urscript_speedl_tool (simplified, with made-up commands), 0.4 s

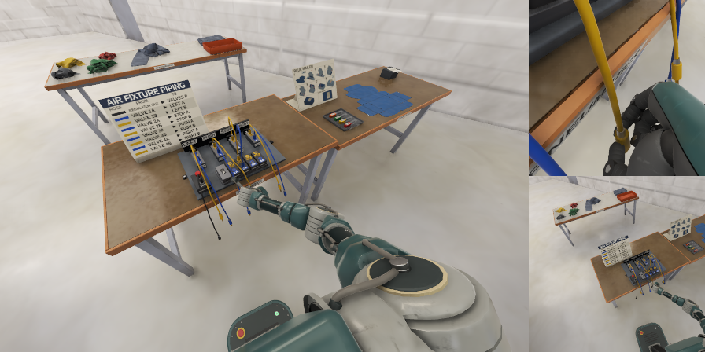R -48 792 494, -22 97 14, 72 6 69, 0, tips 17 36 105, 19 57 108, 6 43 67, -9 40 60, -20 38 55. Base. Head -23 50. Camera 1562, 0 77 63, 100 0 0

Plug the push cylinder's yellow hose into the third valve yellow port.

speedl(in_tool([-0.017, -0.008, -0.045, 0.00, 0.00, 0.00]), a=5)
rq_move(255)
set_thumb([0.000, 0.000, 0.000])
set_index([0.000, 0.000, 0.000])
set_middle([0.000, 0.000, 0.000])
set_ring([0.000, 0.000, 0.000])
set_little([0.000, 0.000, 0.000])
set_base([0.000, 0.000, 0.000])
set_head([0.00, 0.00])
